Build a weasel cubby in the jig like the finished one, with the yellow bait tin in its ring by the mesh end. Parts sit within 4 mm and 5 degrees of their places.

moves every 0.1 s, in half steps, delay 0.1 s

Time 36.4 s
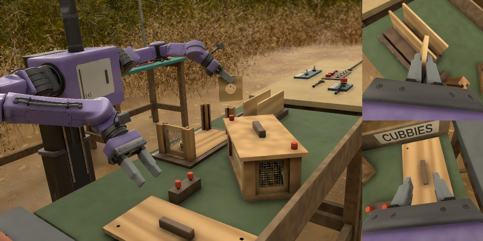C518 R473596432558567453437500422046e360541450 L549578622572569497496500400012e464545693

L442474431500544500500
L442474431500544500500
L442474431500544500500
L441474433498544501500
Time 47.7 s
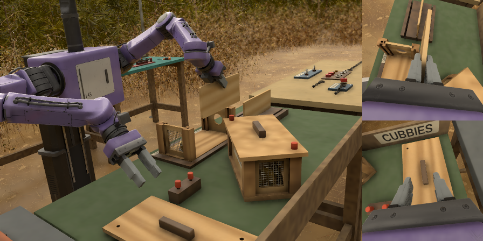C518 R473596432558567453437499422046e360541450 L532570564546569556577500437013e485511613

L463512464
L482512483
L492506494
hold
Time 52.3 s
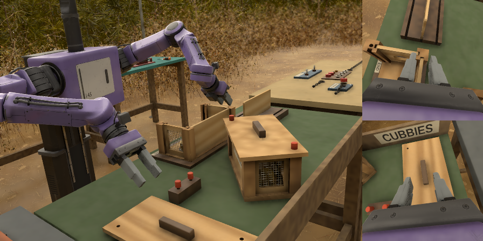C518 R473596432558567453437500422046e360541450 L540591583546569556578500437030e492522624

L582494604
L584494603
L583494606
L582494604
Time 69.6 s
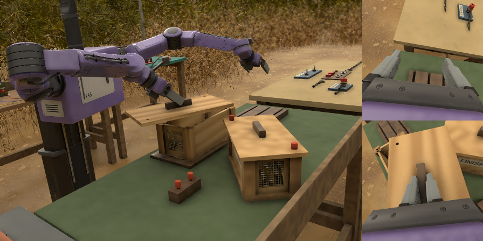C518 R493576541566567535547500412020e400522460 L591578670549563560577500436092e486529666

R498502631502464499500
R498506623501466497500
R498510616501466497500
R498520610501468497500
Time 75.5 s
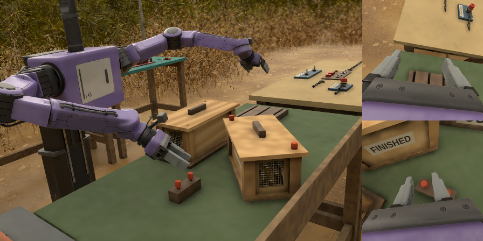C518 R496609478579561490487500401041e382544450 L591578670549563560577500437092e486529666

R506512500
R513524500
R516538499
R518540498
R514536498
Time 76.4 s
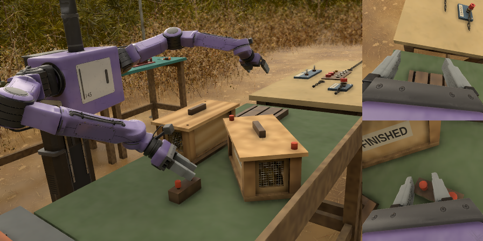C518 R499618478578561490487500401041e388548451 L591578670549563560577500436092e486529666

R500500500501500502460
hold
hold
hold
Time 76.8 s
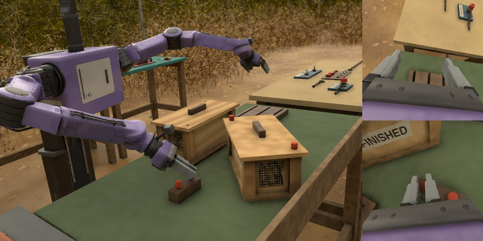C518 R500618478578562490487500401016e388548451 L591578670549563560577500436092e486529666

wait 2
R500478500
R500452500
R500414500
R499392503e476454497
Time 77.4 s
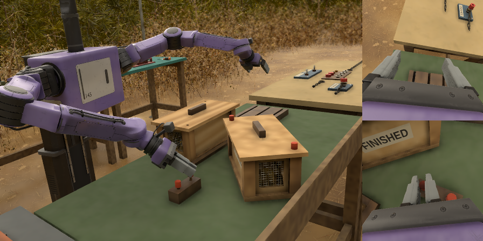C518 R500615478578562490487500401016e388546451 L591578670549563560577500436092e486529666

R500376513498498501500
R503374528500494500500
R506384557500488500500
R508400584500484500500
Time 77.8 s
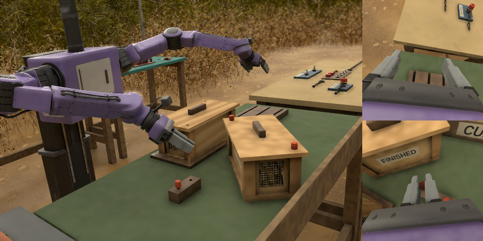C518 R500597479578562491488500401016e384537451 L591578670549563560577500437092e486529666

R510424608500478500500
R513444624500474500500
R513460632500472500500
R513472637500472500500
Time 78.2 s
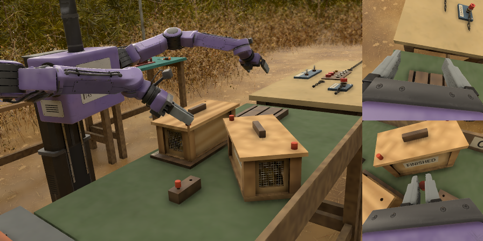C518 R501579497579562500501500400016e388529453 L591578670549563560577500437092e486529666

R511480637500472500500
R511486639502472499500
R511488639502470499500
R511490639502470499500
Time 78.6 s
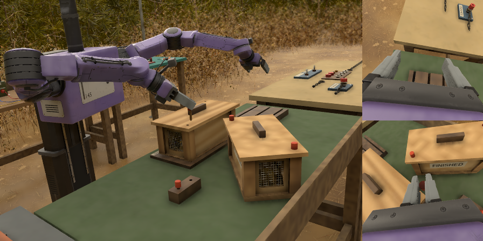C518 R504575522577562513518499402016e400524459 L591578670549563560577500437092e486529666

R511490637500472500500
R511488637500472500500
R509488638500472500500
R509488638501470497500
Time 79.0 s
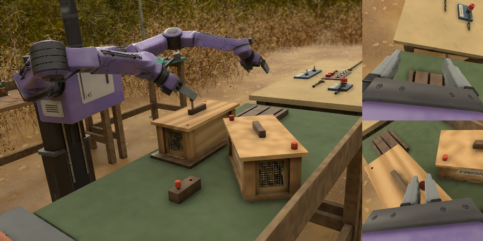C518 R506573547574562527535500406016e413522468 L591578670549563560577500436092e486529666

R508492636501472497500
R509496632502472499500
R509500625500474500500
R508504617500474500500
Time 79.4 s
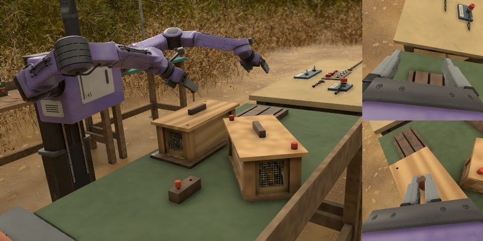C518 R507572571568562540551500414016e425521480 L591578670549563560577500436092e486529666

R508516609500476500500
R507526599502480499500
R506536572502486499500
R503536543501492497500
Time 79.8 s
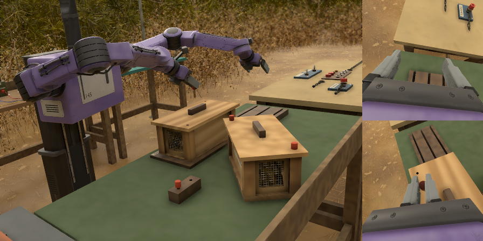C518 R509574592561562549563500422016e434524493 L591578670549563560577500436092e486529666

R502526514499496498500
R501512502
hold
hold
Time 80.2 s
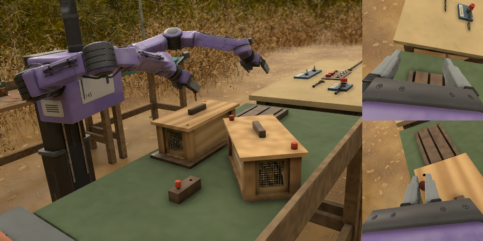C518 R509579598559562552566499425016e437528497 L591578670549563560577500436092e486529666

hold
R517502513
R535506529
R550508545
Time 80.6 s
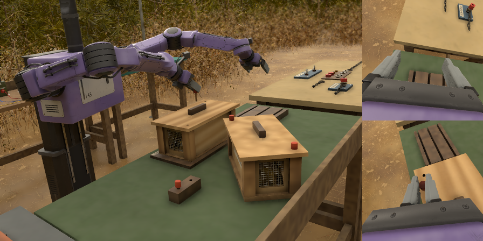C518 R511579599559562552566499425016e437528498 L591578670549563560577500436092e486529666

R553510548
R541512537
R526518521
R510524505
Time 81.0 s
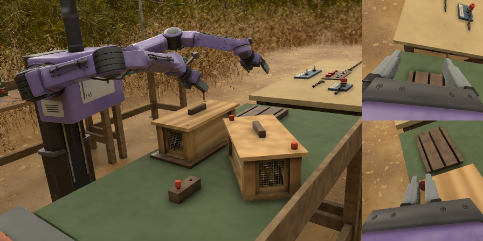C518 R519581606559562552566499425016e441532508 L591578670549563560577500436092e486529666

R502530499
R499538498
R500540500
R501538502
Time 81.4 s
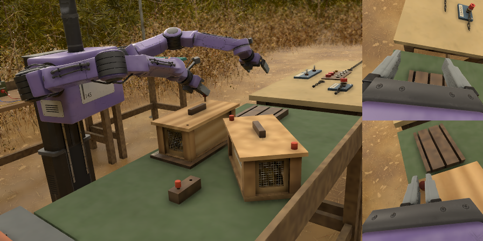C518 R520587607559562552566499425016e441535510 L591578670549563560577500436092e486529666

R500530500500500500516
R500518500
hold
hold
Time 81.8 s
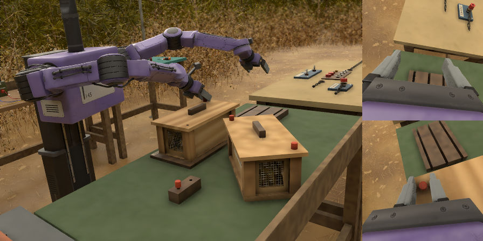C518 R520592607559562552566500425032e442538510 L591578670549563560577500436092e486529666

hold
hold
R499478498
R498456494
R493432471500506500500
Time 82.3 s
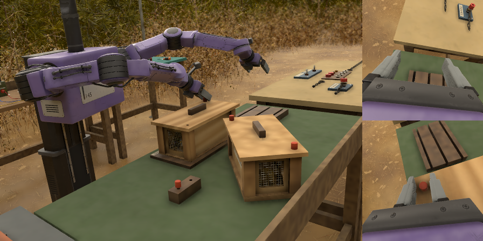C518 R520590607559562552566500425032e442538510 L591578670549563560577500436092e486529666

R486428444500510500500
R479440410500518500500
R474464387501522502500
R471488373501526502500
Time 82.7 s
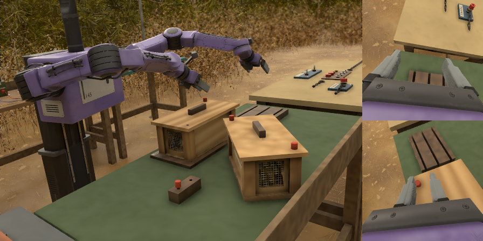C518 R517579596563562547560500420032e439530503 L591578670549563560577500437092e486529666

R470502369499526503503
R471510371499526503500
R471514371499526503500
R471518371499526503500
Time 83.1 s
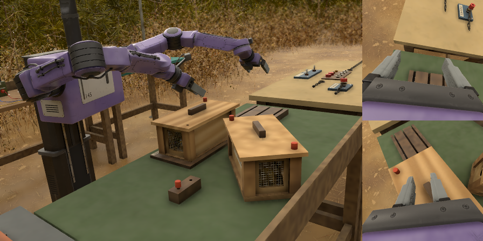C518 R512579573569562537547500412035e431525486 L591578670549563560577500437092e486529666

R470520369499526503500
R468522369501526502500
R468522369501526502500
R468522369499526503500
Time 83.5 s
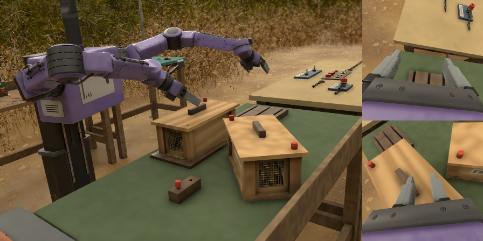C518 R508581553573563527535500406035e420525472 L591578670549563560577500437092e486529666

R470520369499526503503
R468522369499526503500
R468520369499526503500
R468522369499526503500
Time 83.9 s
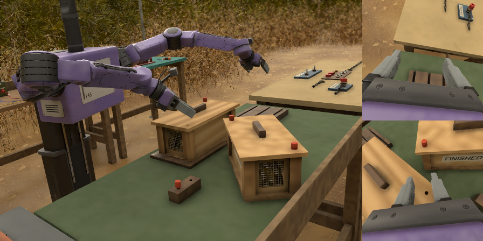C518 R501585527576564514518501402038e407527461 L591578670549563560577500437092e486529666

R468520369499526503500
R469522371501526502500
R467522372501526502500
R467526372499526503500
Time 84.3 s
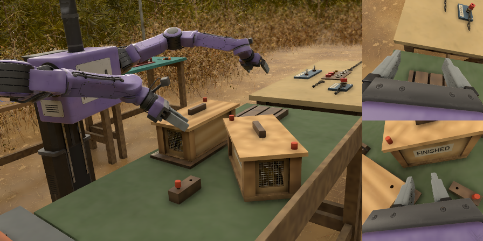C518 R496589504576564502502501400038e392530454 L591578670549563560577500436092e486529666

R468530374499526503500
R471538377499526503500
R472548381501524502500
R475562397501520502500
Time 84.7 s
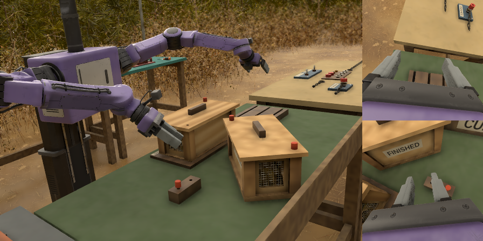C518 R490595482575565490486500401038e379535450 L591578670549563560577500436092e486529666

R477570417498516501503
R485568448498512501500
R491554473
R498532492
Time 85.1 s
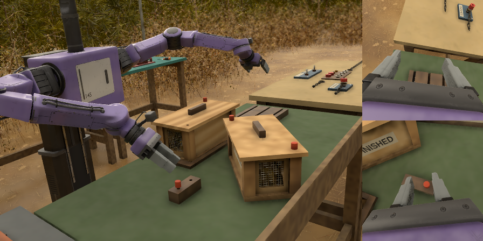C518 R487606468573566483477500403041e373540449 L591578670549563560577500436092e486529666

hold
R500502500
hold
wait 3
R506510498
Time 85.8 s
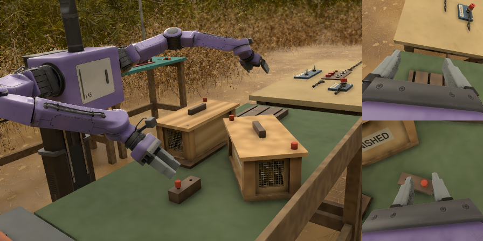C518 R486609467573566482476500403041e374542449 L591578670549563560577500436092e486529666

R511522496
R516536497
R518540496
R514536498
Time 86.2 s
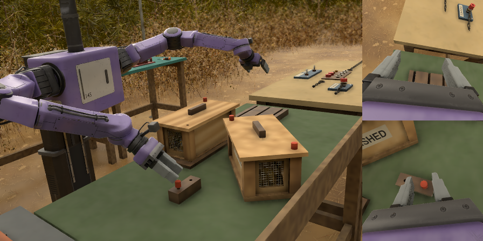C518 R489614467573566482476500403041e376542449 L591578670549563560577500436092e486529666

R510528497
R504516499
hold
hold
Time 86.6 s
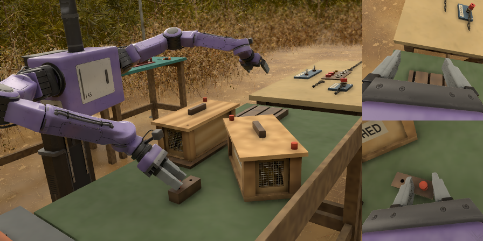C518 R490618466573566482476500403041e380544449 L591578670549563560577500436092e486529666

R501500502500500500460
hold
hold
hold
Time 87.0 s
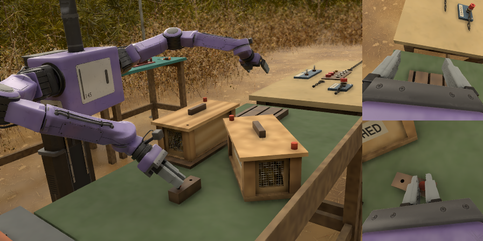C518 R490618466573566482476500403016e380544449 L591578670549563560577500437092e486529666

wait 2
R497480499
R498458501
R499428511500496500500
R500414525500492500500
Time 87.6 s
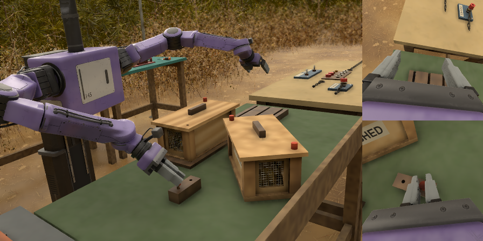C518 R490617466573566482476500403016e379543449 L591578670549563560577500436092e486529666

R499414557500480500500
R497426587500470500500
R496438611501460502500
R496444617500458500500e506476504
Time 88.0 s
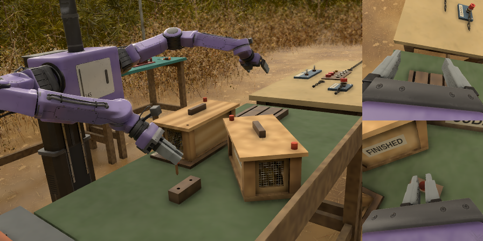C518 R490601475575566489486500401016e376537450 L591578670549563560577500437092e486529666

R496446619500458500500e514474506
R494448619502458499500e519476506
R495448621502456499500
R493450620502458499500
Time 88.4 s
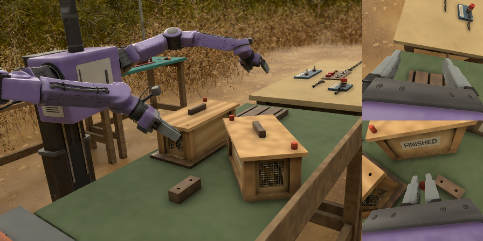C518 R489591496575566509512500401016e378532451 L591578670549563560577500437092e486529666

R493452614500460500500
R493456603500462500500
R495466582500470500500
R496476558500478500500
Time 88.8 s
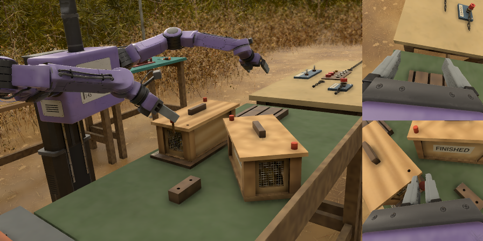C518 R488582516570566527536500407016e384526453 L591578670549563560577500437092e486529666

R497488530
R499494511
hold
hold
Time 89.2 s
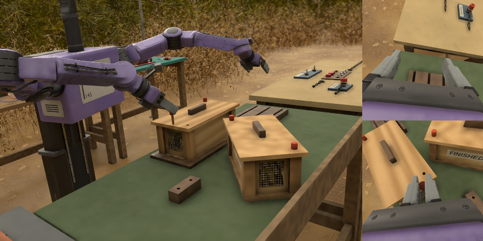C518 R487579524567566534545500411016e387524454 L591578670549563560577500436092e486529666

hold
R520502508
R542506520
R562508530
R565510532
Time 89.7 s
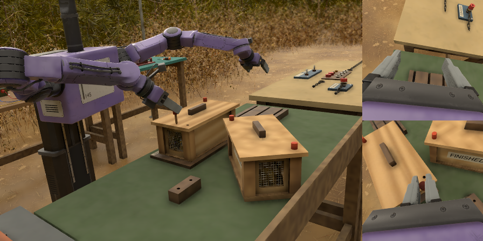C518 R492580526567566534545500411016e390523455 L591578670549563560577500436092e486529666

R550512524
R528518514
R509526503
R500532500
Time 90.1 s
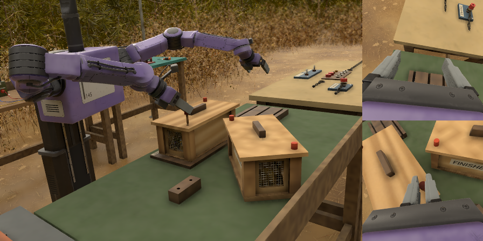C518 R500582530567566533545500411016e401523460 L591578670549563560577500437092e486529666

R499538498
R500540500
R500538500
R500530500500500500516
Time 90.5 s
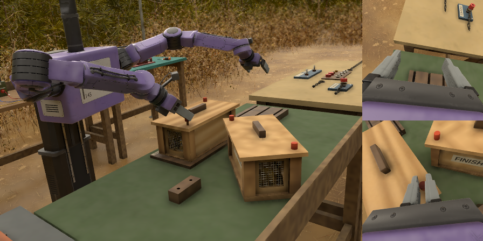C518 R500588530567566534545500411016e402526459 L591578670549563560577500436092e486529666

hold
R500506500
hold
hold
hold
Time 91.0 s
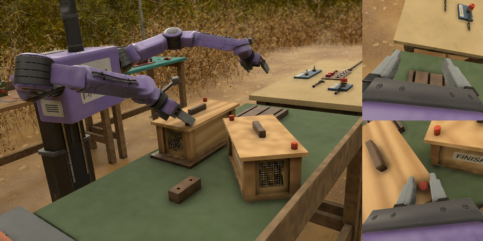C518 R500592530567566534545500411032e403528459 L591578670549563560577500436092e486529666

R499484498
R495466497500500500515
R478446490
R458436480500500500523
R435434468
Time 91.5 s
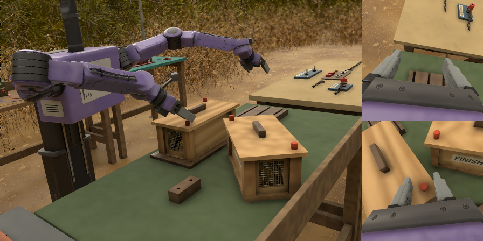C518 R500589530567566534545500411047e401526459 L591578670549563560577500436092e486529666

R424438461500500500518
R423446462
R430454466501500502507
R445466474
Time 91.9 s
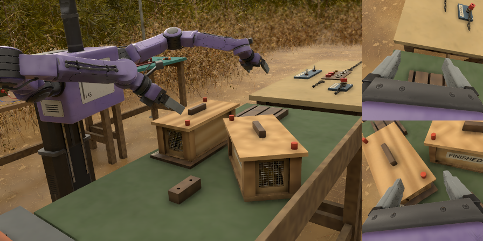C518 R489577524568566533545500410087e385522454 L591578670549563560577500437092e486529666

R462478481
R480488490
hold
hold
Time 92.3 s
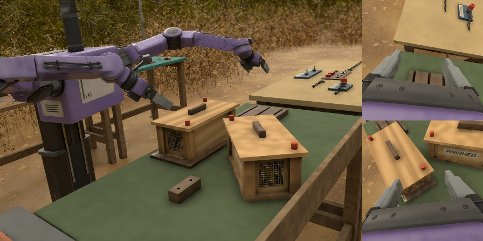C518 R479571519567566534544500410094e374524452 L591578670549563560577500437092e486529666

hold
hold
hold
hold
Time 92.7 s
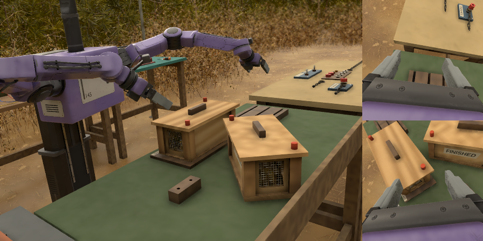C518 R479571519567566534545500411094e374524452 L591578670549563560577500436092e486529666

hold
hold
hold
hold
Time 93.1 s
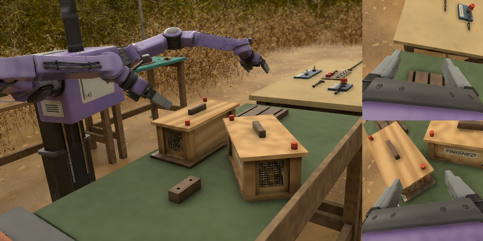C518 R479571519567566534545500410094e374524452 L591578670549563560577500436092e486529666

done
